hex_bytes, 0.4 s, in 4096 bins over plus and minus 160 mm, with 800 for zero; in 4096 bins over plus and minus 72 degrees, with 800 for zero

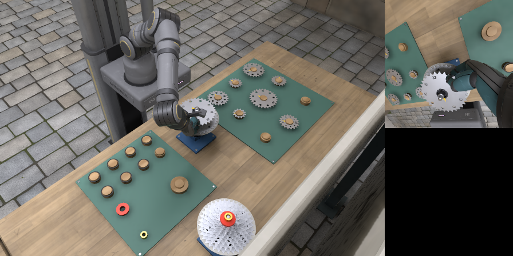R 25 734 659, 42 30 86, -3 95 -31, 0, tips 17 53 95, 15 59 106, 3 59 105. Base. Camera 892, 1 77 64, 100 -1 0

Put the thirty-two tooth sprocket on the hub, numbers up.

7EE8438357698047B4FE1800800800800800800800800800800800800
